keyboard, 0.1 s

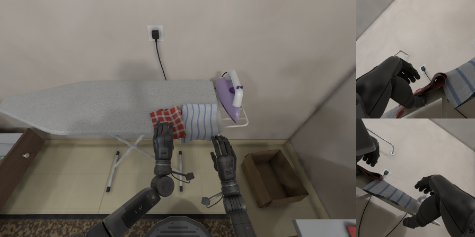R 148 577 340, -18 21 96, -4 -98 20, 81, tips 15 -1 124, 21 95 125, 4 95 125, -13 95 121, -27 93 108. L -37 534 402, 3 22 98, -1 98 -22, 42, tips 15 -6 124, 21 -62 125, 4 -63 125, -12 -65 122, -28 -90 109. Base. Head 0 49. Camera 1438, 0 76 65, 100 0 0

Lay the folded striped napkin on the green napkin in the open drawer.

L> x18 thumb -1 -1 0 index 0 1 0 middle 0 2 0 ring 0 2 0
